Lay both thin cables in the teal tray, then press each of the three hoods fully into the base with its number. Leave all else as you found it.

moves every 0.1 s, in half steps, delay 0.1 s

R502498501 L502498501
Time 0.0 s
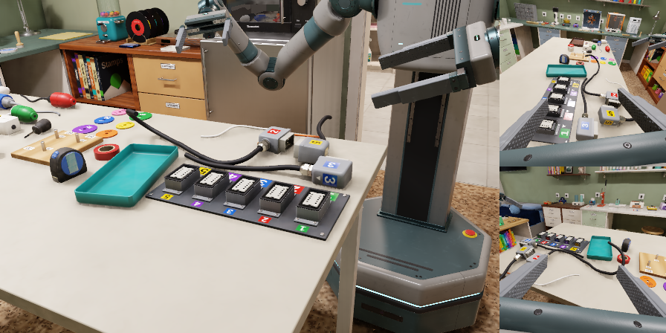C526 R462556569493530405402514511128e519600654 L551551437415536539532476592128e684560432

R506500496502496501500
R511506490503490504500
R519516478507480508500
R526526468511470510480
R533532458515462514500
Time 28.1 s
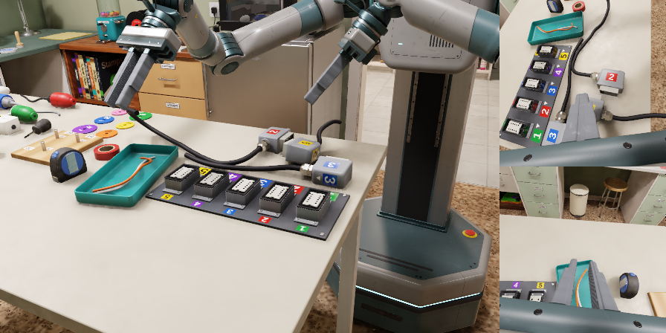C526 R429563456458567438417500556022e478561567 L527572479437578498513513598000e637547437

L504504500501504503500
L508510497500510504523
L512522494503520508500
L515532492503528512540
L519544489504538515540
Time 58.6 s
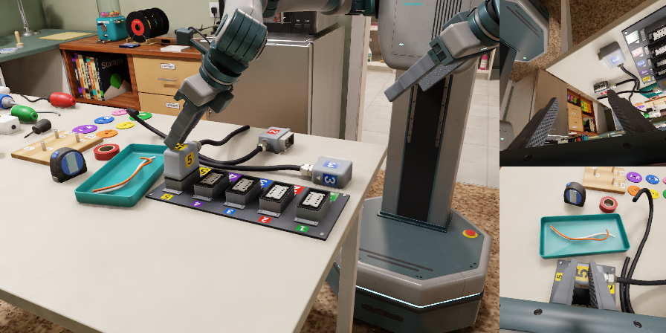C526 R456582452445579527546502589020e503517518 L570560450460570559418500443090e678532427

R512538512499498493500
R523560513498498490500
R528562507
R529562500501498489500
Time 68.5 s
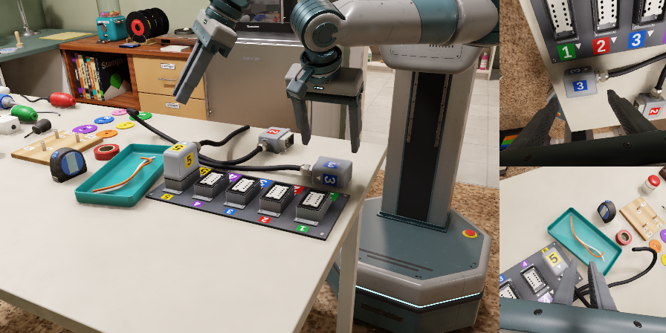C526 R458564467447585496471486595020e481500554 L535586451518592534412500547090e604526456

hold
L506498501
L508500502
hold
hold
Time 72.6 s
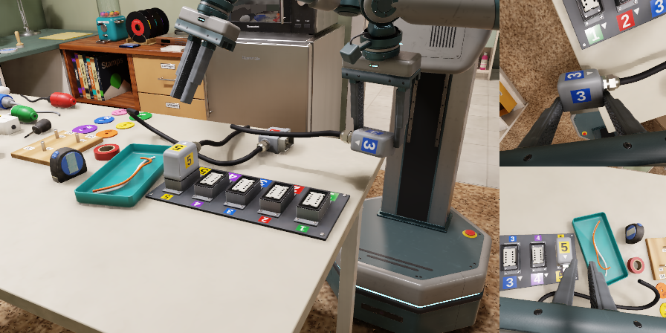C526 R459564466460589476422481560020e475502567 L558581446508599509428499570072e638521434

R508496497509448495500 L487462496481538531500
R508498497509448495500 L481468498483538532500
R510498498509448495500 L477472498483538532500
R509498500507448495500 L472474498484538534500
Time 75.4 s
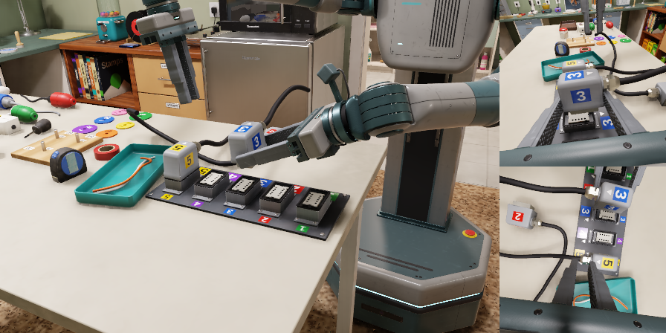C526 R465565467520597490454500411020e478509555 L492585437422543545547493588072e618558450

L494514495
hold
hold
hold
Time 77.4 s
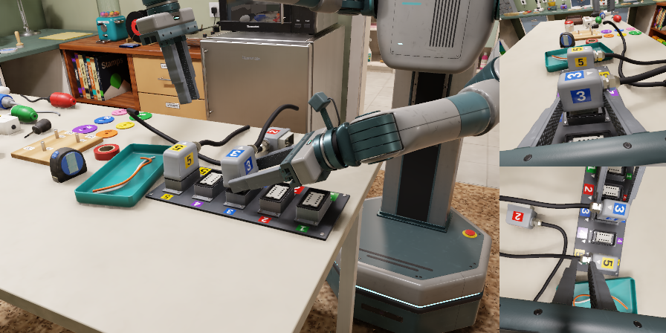C526 R465565467520598490454500411020e478509555 L490594436421543543545495589072e617561452

L510502507500500509500
L511506505499500515500
L509512504500500518500
L507518503501500516500
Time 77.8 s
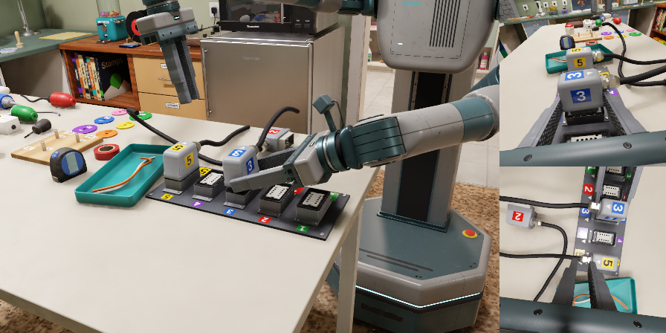C526 R465565467520598490454500411020e478509555 L490595436418539542545498589072e620566452

L507516503
hold
L505514503
L505512503
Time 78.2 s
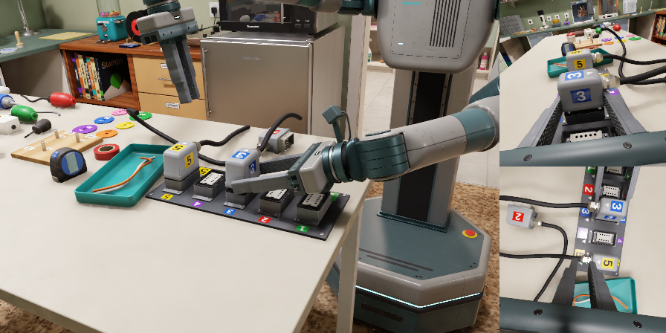C526 R465565467520598490454500411020e478509555 L491596436416533542545501589072e620569453

hold
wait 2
L506518501
L509524500
L510530498
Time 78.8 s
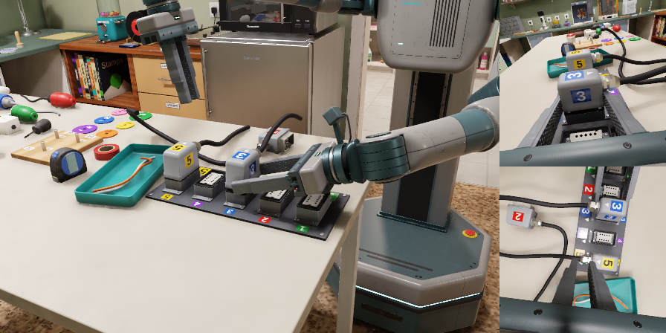C526 R465565467520598490454500411020e479510554 L491596436416532543545501589072e620569453

L512536497500500496500
L512536497
R504500497 L512532497
R512504488 L506516501
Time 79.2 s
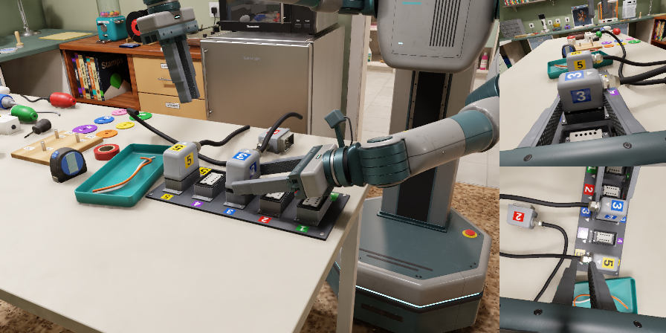C526 R465565467519598489454500411020e479510554 L491596436415530543545500589072e619569454

R525508472 L503502504495500493518
R548516447 L503498504
R569522427 L506494501
R588528409 L529472490
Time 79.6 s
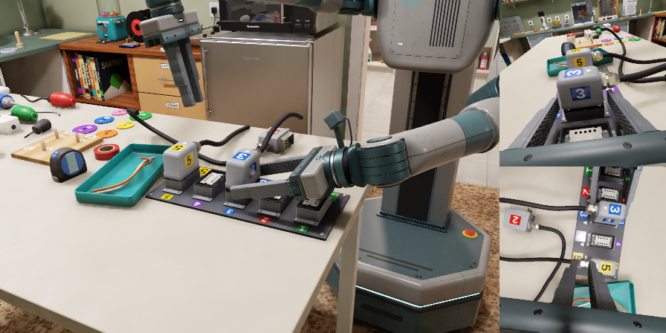C526 R469567462520598490454500411020e481511549 L491597436416533543545500589090e620569453

R597532400e555512404 L556466476
R599536397 L566462469
R594534401 L562458472
R578528420 L566442469
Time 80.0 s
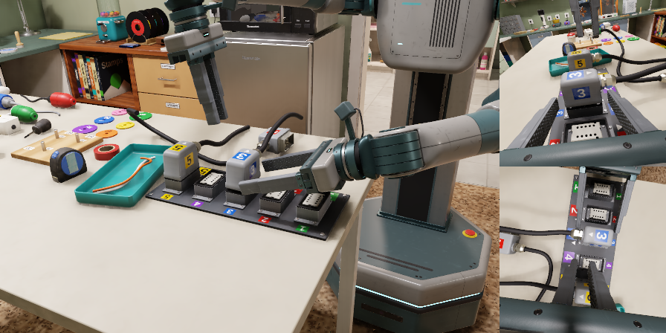C526 R483572446520598490454500411020e490512535 L498592433416534542545501589090e629569448

R556520443 L576426466
R533510467 L589412458
R519502485 L591410457
L577422464
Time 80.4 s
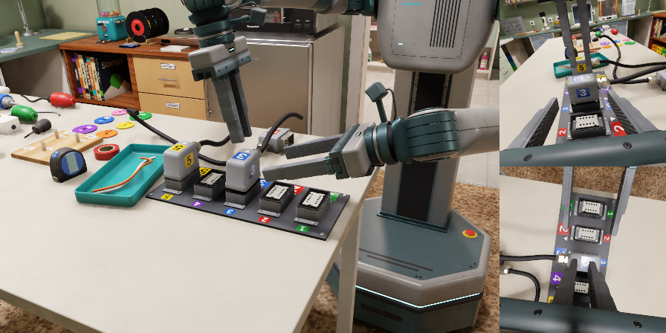C526 R492576437520598490454500411020e495514528 L510581427416534542545501589090e642566440

L560438473
L536462486
L519480493
hold
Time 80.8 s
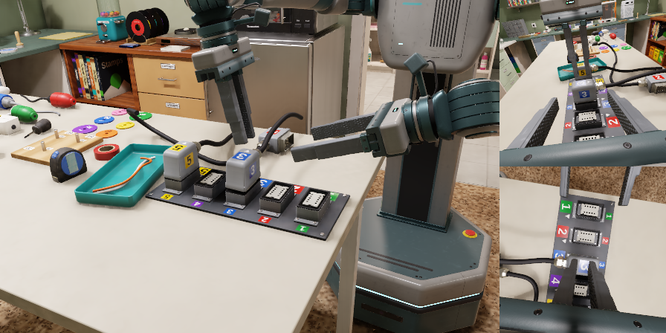C526 R492576436519598490454500411020e495514527 L519572422416534542545501589090e648563437

hold
hold
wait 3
L499500502
hold
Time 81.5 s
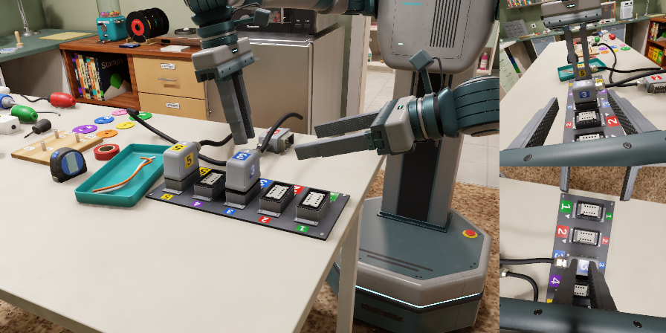C526 R492576436519598490454500411020e495514528 L519572422416534542545501589090e648563437

hold
L501498503
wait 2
R504512500
R507524499501500503500
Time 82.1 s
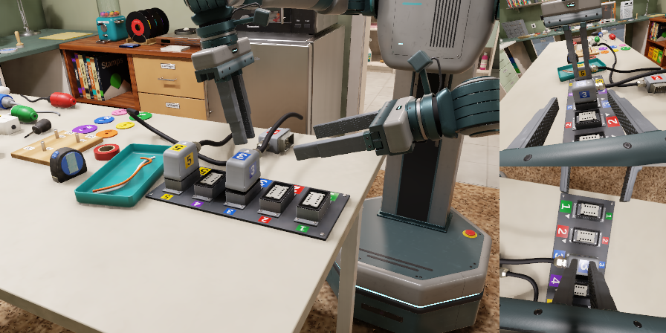C526 R492576436519598490454500411020e495514528 L519572422416534542545501589090e648563437

R507526499
R506518501
R504516502
R503522504
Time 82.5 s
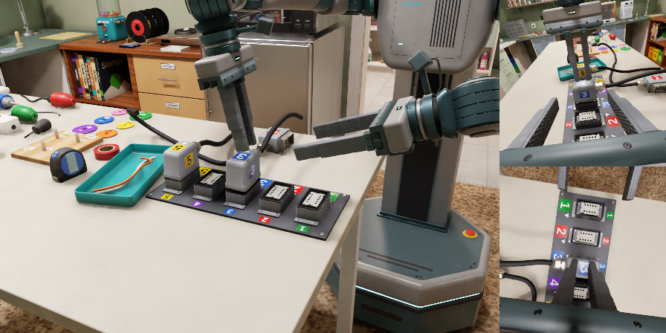C526 R493580436518598490454500411020e495516527 L519572422416534542545501589090e648563437

R501536503
R498544504
R498546504
R496556503
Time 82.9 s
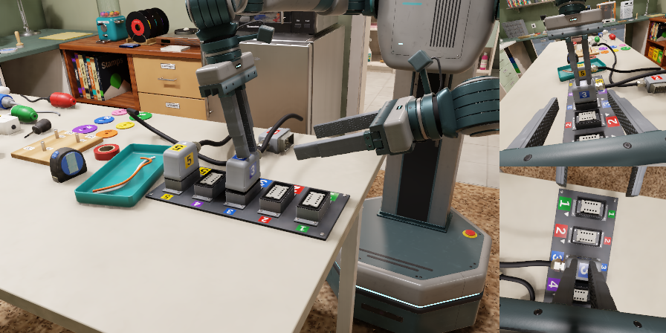C526 R493583436518598490454499411020e495518527 L519571422416534542545501589090e648563437

R497556501
L496504498501500498500
hold
hold
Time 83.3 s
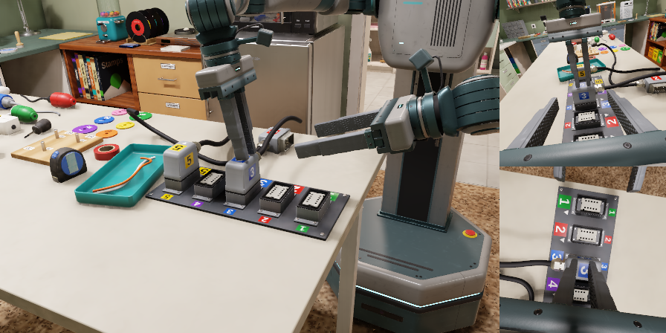C526 R493584436518598490454499411020e495519526 L519572423416534542545501589090e647563438

hold
hold
R502518501
R504492500
R504484500
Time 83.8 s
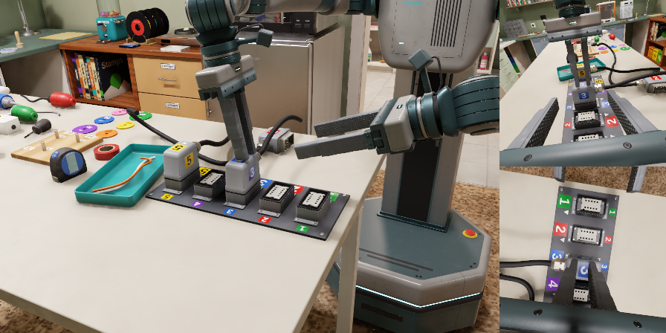C526 R493584436518598491454500411020e496518526 L519572422416534543545500589090e647563437

R504484500498500499540
R505484503498500499540
R505486504498500499540
R503492504498500499540 L504496502
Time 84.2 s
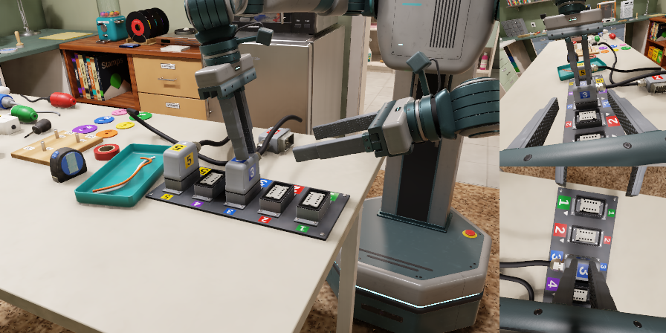C526 R493583436518598491454500411020e495517527 L519572422416534543545500589090e648563437

R501498503500500500540
R502500501500500500540
R502500501500500500524 L501498503
hold
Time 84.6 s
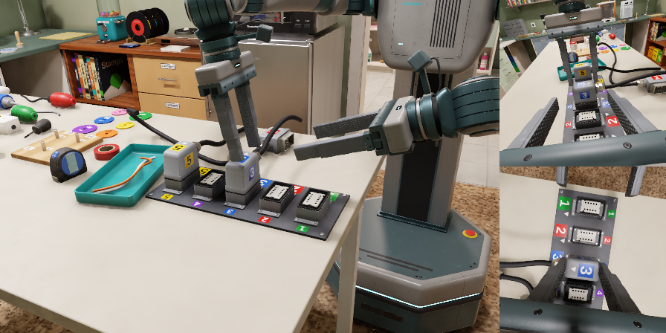C526 R493582436519598490454500411082e495517527 L519572422416534543545500589090e647563437

R500500504
R490520506
R482538509
R482536509
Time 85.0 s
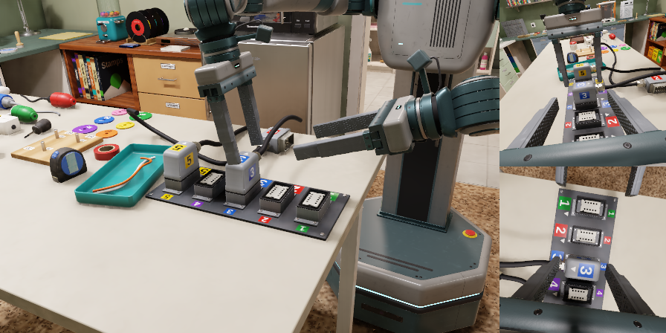C526 R492584436519598490454500411084e494519527 L519572422416534543545500589090e647563437

hold
R496504505
hold
R501498503499500502460
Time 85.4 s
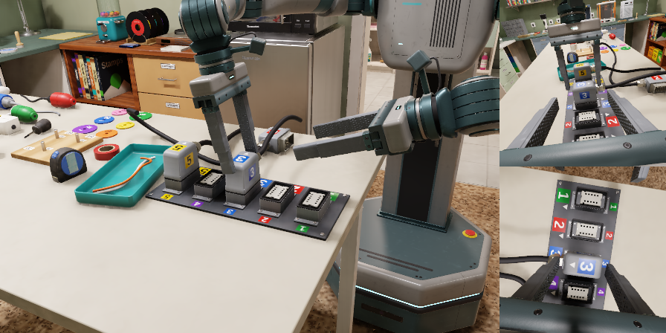C526 R490587437519598490454500411084e494520528 L519572422416534543545500589090e647563437

R501498503499500502460
R501498503500500500460
R501498503500500500490
R501498503500500500490
R502498501500500500490
hold
R501494503
R501488503
hold
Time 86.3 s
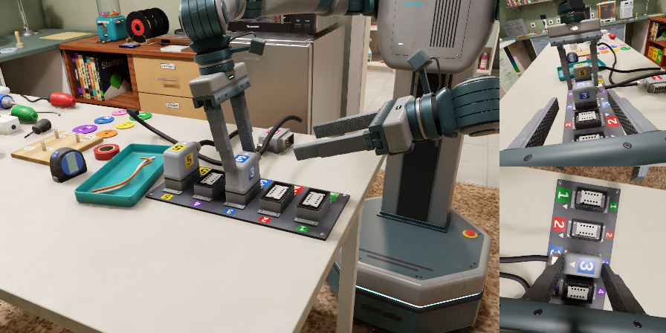C526 R490587437519598490454500411069e494520528 L519572422416534543545500589090e647563437

hold
hold
R503486504500500500515 L506484501
R503484504 L510470498
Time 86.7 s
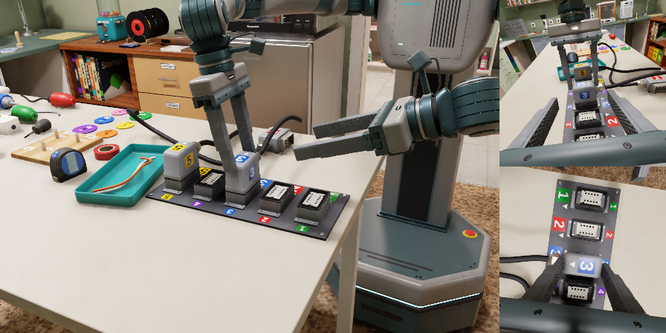C526 R490587437519598490454500411069e494520528 L519572422416534543545500589090e648563437

R501472503 L526454488
R501468507 L543446476
R502450519497500496500 L563448461
R506436538494500490500 L577456455
